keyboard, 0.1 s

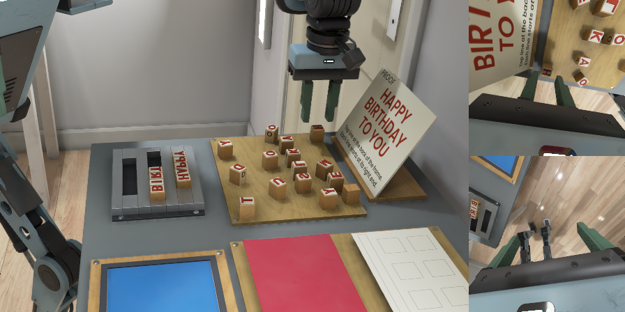R -301 299 564, 0 100 0, -59 0 -81, 110. L 160 443 910, -1 100 0, -99 0 -15, 32. Base. Camera 493, 2 51 86, 100 -4 0

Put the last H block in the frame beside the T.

L> d1 f3 s2 e1
